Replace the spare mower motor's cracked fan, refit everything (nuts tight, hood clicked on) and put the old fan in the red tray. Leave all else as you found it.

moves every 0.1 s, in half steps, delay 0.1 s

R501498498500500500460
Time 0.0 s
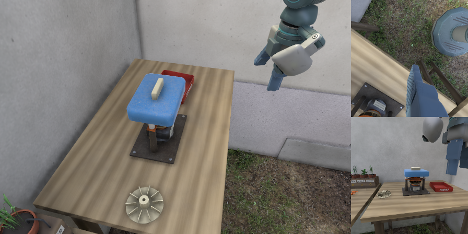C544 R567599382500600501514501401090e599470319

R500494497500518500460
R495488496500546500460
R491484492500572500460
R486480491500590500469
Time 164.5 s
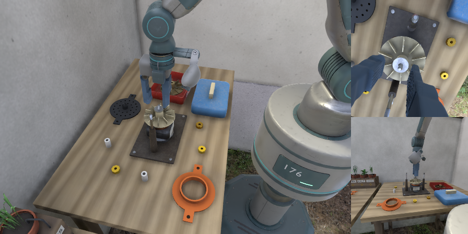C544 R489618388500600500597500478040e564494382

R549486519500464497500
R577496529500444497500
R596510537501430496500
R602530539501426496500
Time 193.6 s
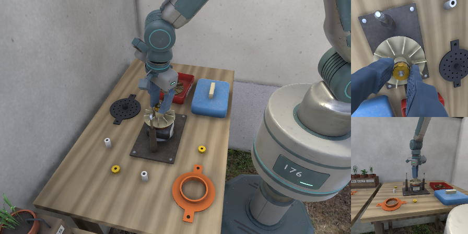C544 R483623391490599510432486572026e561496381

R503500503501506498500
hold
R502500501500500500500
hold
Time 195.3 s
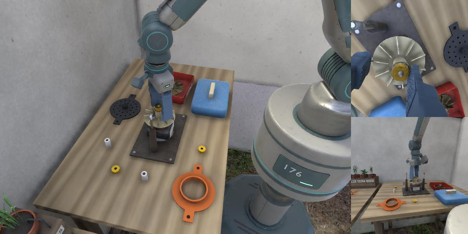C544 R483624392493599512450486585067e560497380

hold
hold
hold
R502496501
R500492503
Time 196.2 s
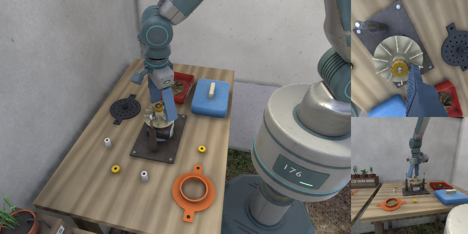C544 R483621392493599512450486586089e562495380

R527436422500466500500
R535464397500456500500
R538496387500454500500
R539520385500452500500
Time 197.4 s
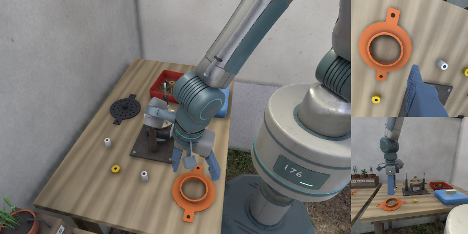C544 R500636337485599505404485524089e564497357

R504532498
R504510501
hold
hold
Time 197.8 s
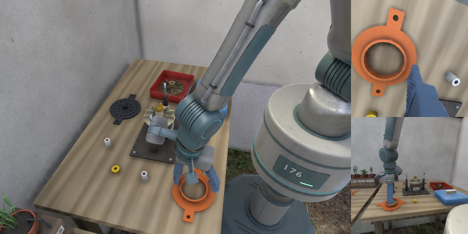C544 R501645335485599503404485523089e558501354

R500512500
R500526500
R500532503
R500528503
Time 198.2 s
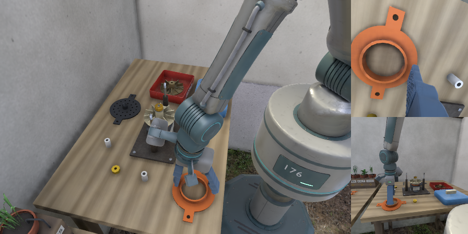C544 R500648335486599503404485523089e556503353

R503522503
R503514500
R506508499
R506504499
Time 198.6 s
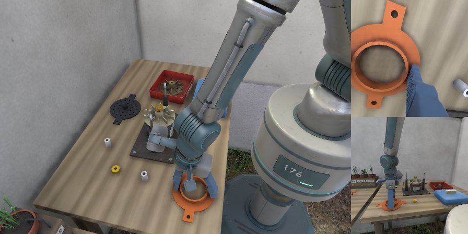C544 R500654335486599503404485523089e553506351

R506502499
hold
hold
hold
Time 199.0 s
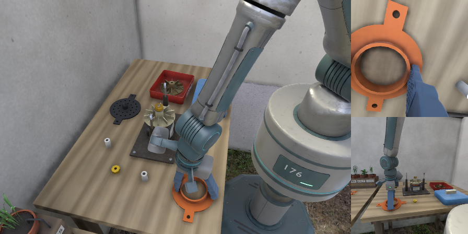C544 R501655335485599503404485523089e552506351

R502498501500500500460
R502498501500500500460
R502498501500500500460
R502498501500500500490
R502498501500500500490
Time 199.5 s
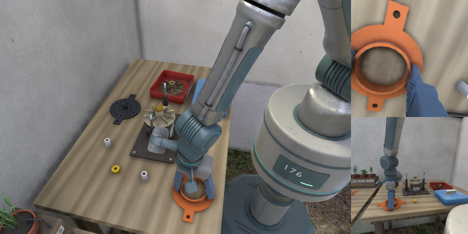C544 R501655335486599503404485523080e552506351

R503498500502500501490
R503486500
R503468500
R503442503500500500500
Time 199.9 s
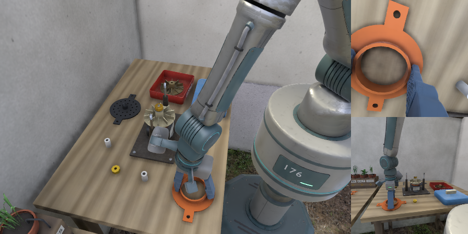C544 R501654335486599504404485523079e553506351

R502414507
R498396512
R495388519
R488390531
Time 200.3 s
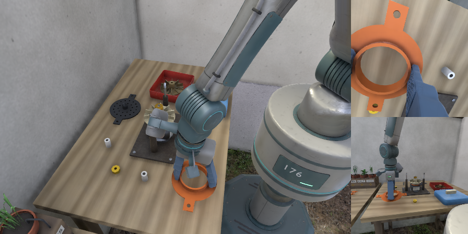C544 R501640336485599504404485523079e564497356

R479394545
R472408563500500500500
R467422576
R461440587500500500500
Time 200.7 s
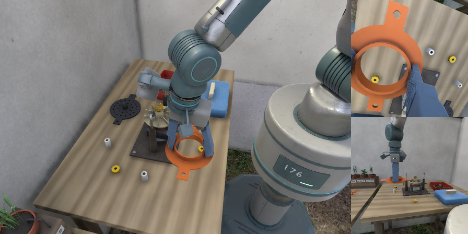C544 R496615346485599503404485523079e575489366

R456460596
R454478602
R454494604
R455506603
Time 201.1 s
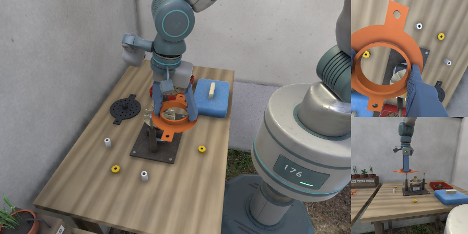C544 R486605367486599503404486523079e575489373

R456514596
R465518578
R477516554
R489508530
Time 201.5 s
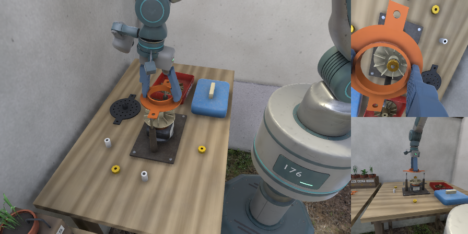C544 R477608387486599503404486523079e567493380

R497502510
hold
hold
hold
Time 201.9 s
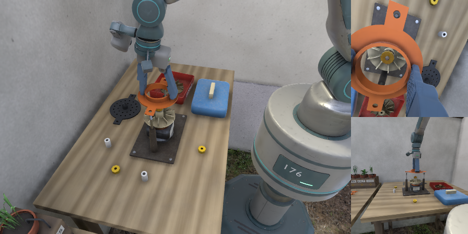C544 R475610391485599504404485523079e565494382

R503508500
R504518501
R504528501
R502536501
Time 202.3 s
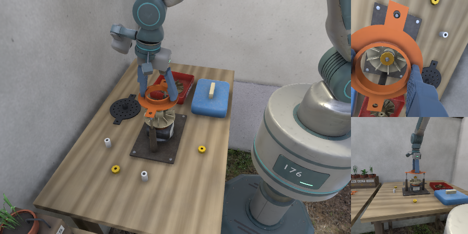C544 R475612391486599504404485523079e564495382

R503546500
R503552500
R503542500
R502524501
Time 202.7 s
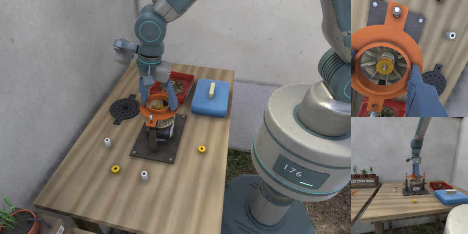C544 R475621391486599504404485523079e558498382

R504508501
hold
hold
hold
